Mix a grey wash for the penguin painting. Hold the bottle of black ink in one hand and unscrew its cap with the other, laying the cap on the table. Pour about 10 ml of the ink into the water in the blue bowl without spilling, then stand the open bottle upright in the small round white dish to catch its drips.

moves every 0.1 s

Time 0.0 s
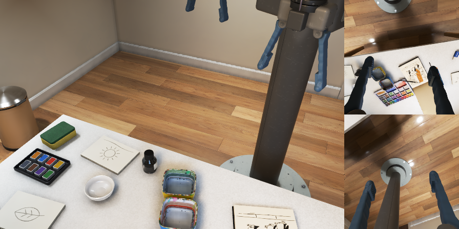C537 R525585489500600500429500571124e486533562 L565590400500600500571500429124e645541385

hold
R499501499500505500500 L498501500500503501500
R498502498500512500500 L496503500499508502496
R494504495499527500500 L491506501497519504500
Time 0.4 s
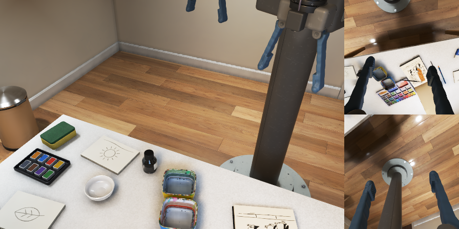C537 R525585489500600500435500576124e486533562 L564590400499600500567501426120e645541384

R491507491499545500500 L484510502495531506494
R486511486498558500500 L476514504493541508500
R482514482498566500500e497524491 L469519505491546509495
R477517479498568500500 L464522505489548509500
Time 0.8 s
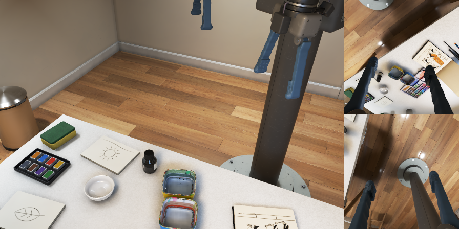C537 R520589484500600498494502600124e485538560 L556595401489599495528498404109e643549384

R474520477497569499500 L460524506487548508494
R473521474497569499500 L459525506486547507500e478544505
R473522474497569499500 L458525506484547507494
R473522474497570498500e501531486 L458526506483546506500
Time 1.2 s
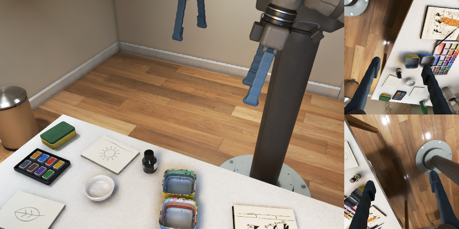C537 R511595476499600496566503575124e485547557 L543603403476597489475483405097e636562386

R472521474497570498500e502532486 L458525506481546506494
R472522474496569498500e504533485 L458525506480545505500
R472522474496569498500e505532485 L458525506478545504495
R472522474496569498500e505525486 L458525506477544504500
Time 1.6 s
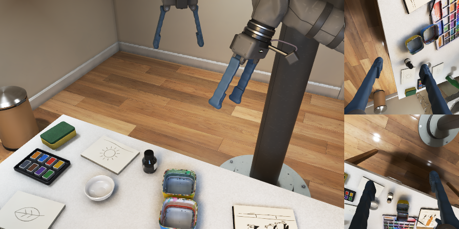C537 R502603468498600494600502505124e486557552 L529612406464592484434463435086e629576390

R472522474496569497500e505517486 L458526507475544503494
R472521473496569496500e505514486 L458525506474543502500
R472521473496569496500e505512485 L458525506472542502494
R472521474496569496500e505508485 L458525506471541501500
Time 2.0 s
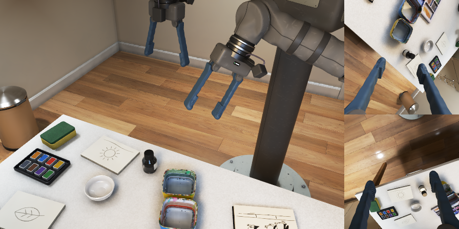C537 R492610459498600492574497433124e488563547 L515620408453585478415449486074e623587395

R472522474495569496500e506506485 L459526506469541501495
R472521474495569496500e507508484 L460527505468540500500e489512510
R472521473495569495500e508508482 L461529503467538499496
R473521473495569494500e509508480 L464530499466537499500
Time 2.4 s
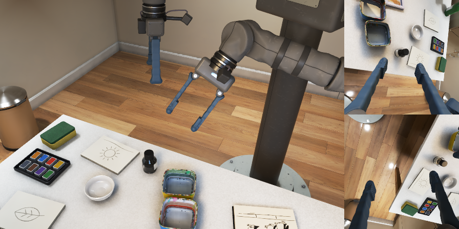C537 R483617451496599490504490401124e490565541 L502629410442577473421455541065e618592399

R473522473494569494500e510509479 L468532495465536498500
R475523474494569494500e510509480 L474531493464535497500
R478524476494569494500e511508480 L479528492463534497497
R482522479494569493500e510508482 L484522493467529497500
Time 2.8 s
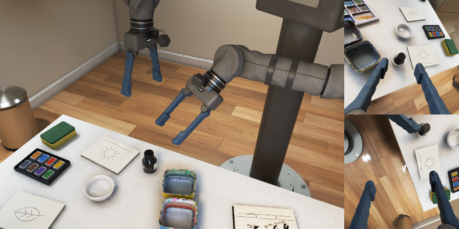C537 R475624443495599488432488428124e493568533 L494639408433567469445482581062e617593401

R487520482494569493500e509507486 L490515495474522498500
R491516486495560493500e507507490 L494509497483514498500
R494512491496545495500
R497507494497528497500
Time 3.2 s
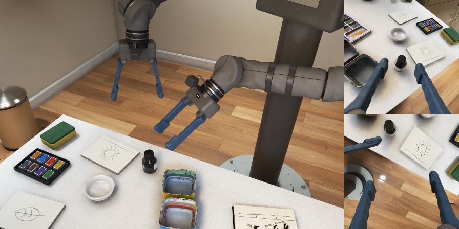C537 R472630439494599486402492483124e496570529 L491642407429562467458500591062e616593401

R499503497498515499500
hold
hold
R499500500500500500500
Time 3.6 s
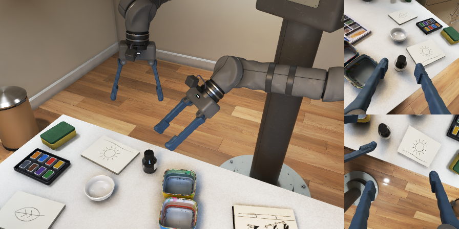C537 R472630438493599486401492493124e496571529 L491642407429562467459500591062e616592401

hold
R500500500
L499501499500500500496
L495504498
L489509495500500500488
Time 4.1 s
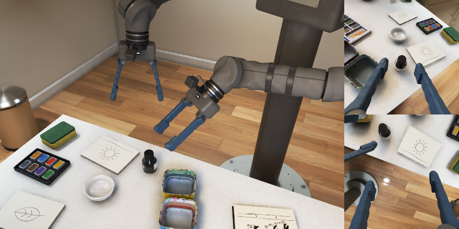C537 R472630438494599486401492492124e496571529 L491642407429562467458500591061e616592401

L481516492500499501500
L475522489500499501495
L474524489
L476521489
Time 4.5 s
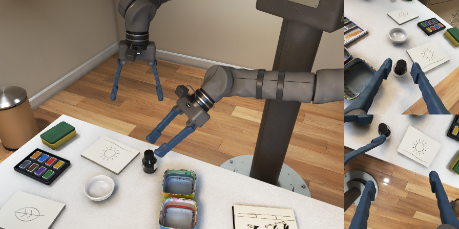C537 R471630438494599486401492492124e496571529 L484648404428562467458500591045e610594405

L482516491
L488511494
L493506497
hold
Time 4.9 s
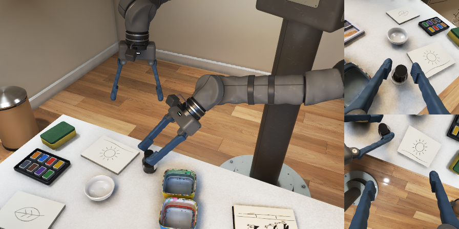C537 R471630438494599486401492492124e496571529 L479653401428561467458500591045e606595408

L499501499
L500500500500500500460
L500500500500500500460
L500500500500500500460
hold
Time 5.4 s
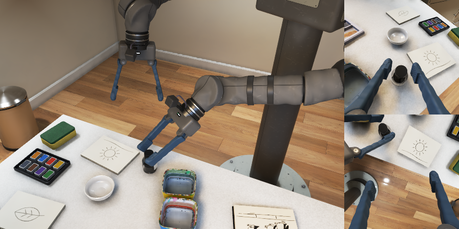C537 R472630438494599486401492492124e496571529 L479653401428561467458500591041e606595408

L500500500500500500460
hold
hold
hold
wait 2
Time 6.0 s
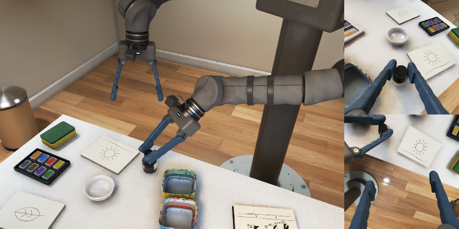C537 R471630438494599486401492492124e496571529 L479653401428561467458500591024e606595408

L498493499
L495486497499500502500
L487474492498500505500
L478468485496500507500
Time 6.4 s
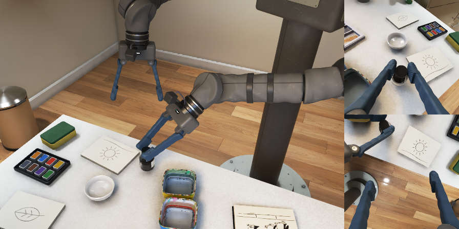C537 R472630438494599486401492492124e496571529 L476648400427559466458500591024e605594408

L465472476495500510500
L456482468494500512500
L450490463493500514500
L450494462493500515500
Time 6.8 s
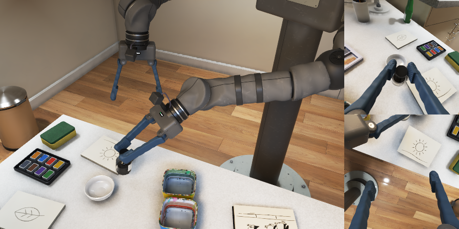C537 R472630438494599486401492492124e496571529 L461642390420546463458499591024e597591413

L459497468493500512500
L470500477495500509500
L484501487
hold
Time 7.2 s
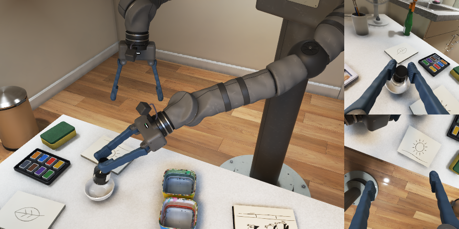C537 R471630438494599486401492492124e496571528 L452641382415536461458500591024e584591426

hold
hold
hold
hold
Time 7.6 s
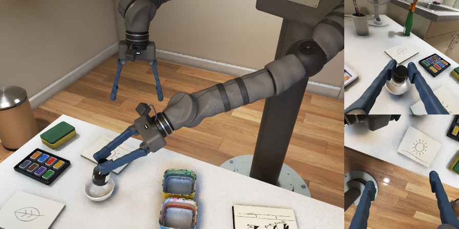C537 R471630438494599486401492492124e496571529 L452641382415536461458500591024e584591427

L500504501
L501508501
L502514502
L504517503500500499500
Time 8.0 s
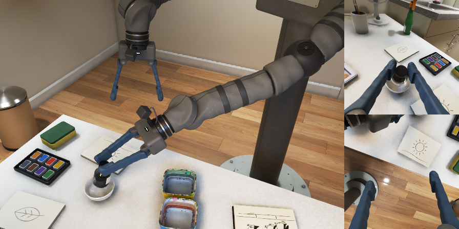C537 R471630438494599486401492492124e496571529 L452644382415536461458500591024e583592429

L509514505502500496500
L514509506503499493500
L518506508505500490500
L519506510505500489500
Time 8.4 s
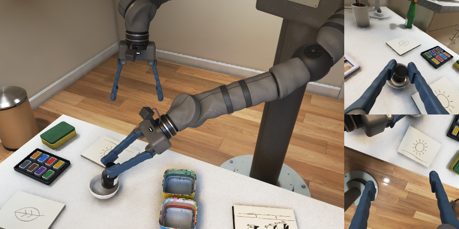C537 R471630438494599486401492492124e496571529 L456647384418543461457500590024e586592424

L517504509505501490500
L514504507504501492500
hold
L504501502
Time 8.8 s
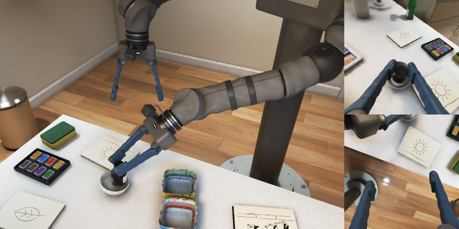C537 R472630438494599486401492492124e496571529 L460648386422551464458500591024e590589418

hold
hold
hold
L502500501
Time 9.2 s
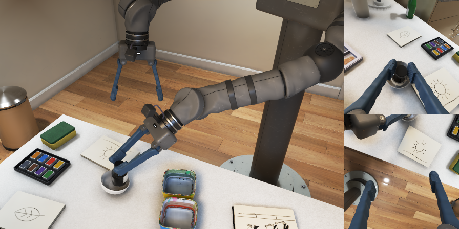C537 R471630438494599486401492492124e496571529 L460648387422551464458500591024e590589417

L503499502
L504500502
L503500501501500499500
L500500500
